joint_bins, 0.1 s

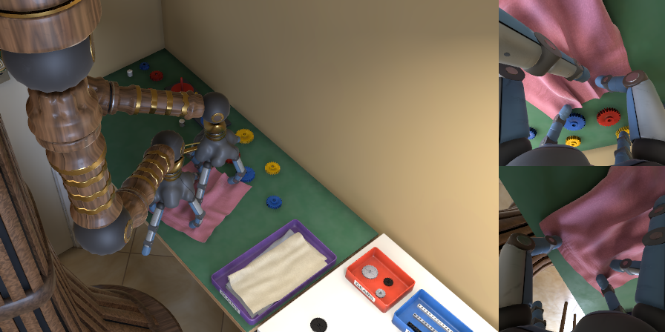R joints -75 -3 21 74 1 -71 103, 325 78 798, 0 1 -100, 65 -76 -1, 102, tips 0 -63 179, 145 0 158, 0 58 178, -146 0 158. L joints 46 -2 -55 72 -4 -69 -37, 493 170 797, 3 3 -100, -68 73 0, 71, tips 0 48 178, 139 0 164, 1 -43 177, -140 0 163. Torso joints 723. Base. Camera 21 -1018 2297, 29 59 -75, 91 -41 3

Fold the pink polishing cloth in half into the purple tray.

128 128 128 128 128 128 128 146 128 132 127 128 128 128 128 123 127 128 128 128 128 128 128 128 128 128 128 128 128 129 128 128 128 128 128 126 128 128 128 128 128 128 128 128
